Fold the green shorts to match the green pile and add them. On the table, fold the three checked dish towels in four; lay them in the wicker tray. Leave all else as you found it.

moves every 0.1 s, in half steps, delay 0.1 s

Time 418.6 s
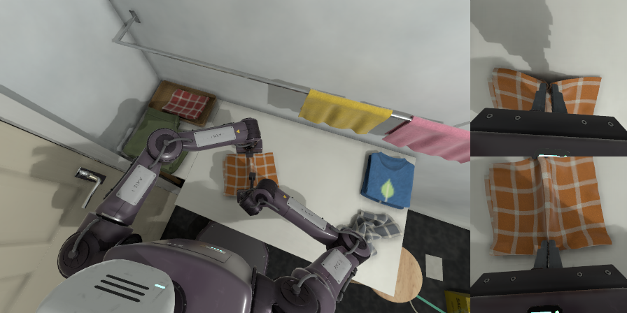C571 R498738290500593536600500500002e567676233 L498739333499600500600501500010e438635303

R506474502500496500500e510476522 L497474503498494499500
R507470504500494497500e513470527 L499470502500494500500
R509468502500492497500e513466527 L499468502501494498500
R510466504498494499500e515464526 L499466502501494498500
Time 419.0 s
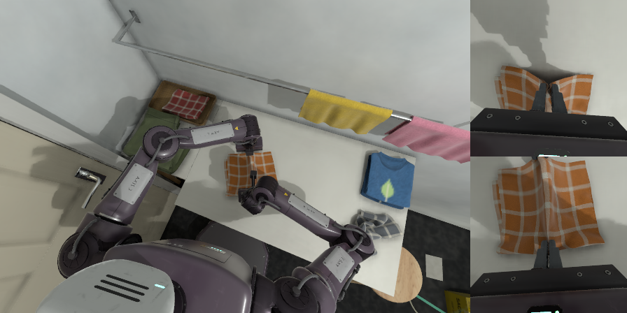C571 R499734290499593536600500503002e569671237 L498735333501600500600500503010e437632304

R509466502498494499500e516460524 L499466502498494499500
R509468502500494497500e516460522 L499468502498494499500
R506476502501496498500e511468515 L499476502
R502484501500496500500e508478509 L498482499500496500500
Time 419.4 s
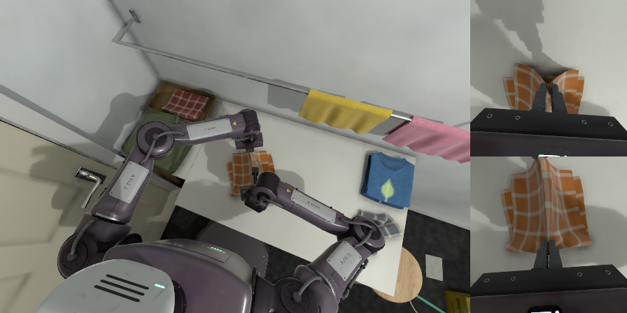C571 R502727291498593536600499508002e572663242 L498728334501600500600499508009e435628305

R500490500
L496496499
hold
hold
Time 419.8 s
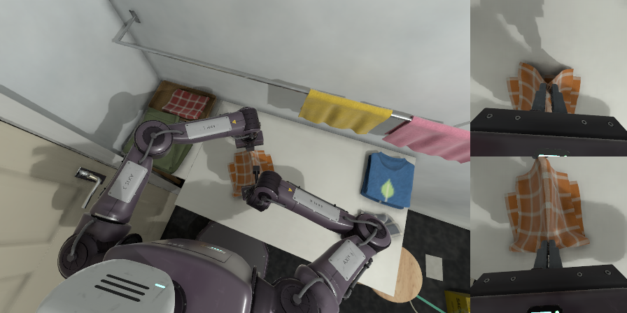C571 R503724292498593536599499510002e574660243 L499725335501600500599499510009e435627305

L497498497501500498500
R497500497 L497500497
R495504496500502500500 L497506497500502500500
R493512496e496496507 L495512496
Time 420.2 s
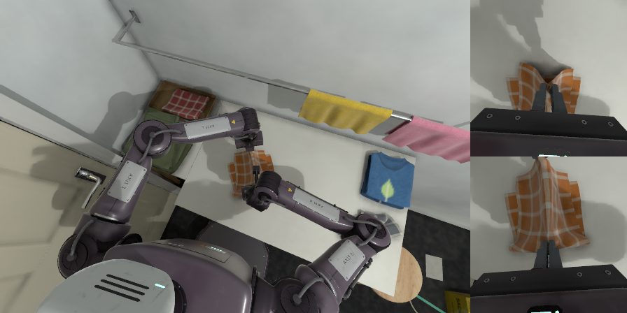C571 R503724292498593536600499510002e574660243 L498725335502600500600498510009e434627306

R491520495500504500500e499488513 L494518495500504500500
R490522494500504500500e499488513 L492524493500506500500
R487524494500504500500e498492511 L494526492500506500500
R488526492502506501500e495500506 L494526492502504501500
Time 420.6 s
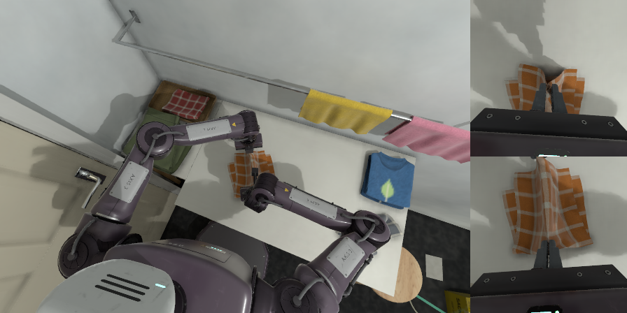C571 R501729291499593535600499507002e573659245 L498730334501600500600499506009e435629305

R490524494502506501500 L494524495502504501500
R490524494499504502500 L495524493500506500500
R490524494499504502500 L495524493500506500500
R490524494500504500500e495520490 L492524493500504500500
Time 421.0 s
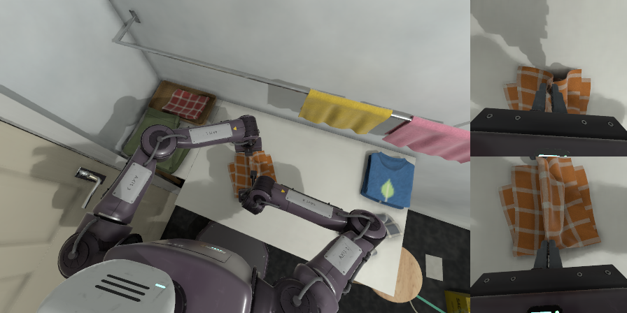C571 R499735290499594535600500503002e572660246 L497736333501600500600499502009e436632305

R491520495500504500500e494520489 L492520493500504500500
R491512495e497512495 L495512496
R495504496e498504499 L497504497
hold
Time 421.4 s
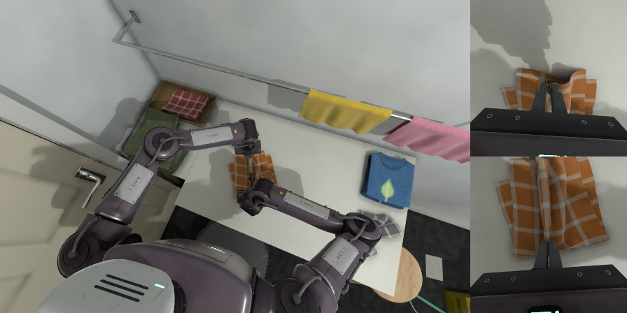C571 R498739289500594535600500501002e571664244 L497740332501600500600499500009e436635304

hold
hold
R498492499 L496486499
R500484500 L498474499
R502478501 L498466499
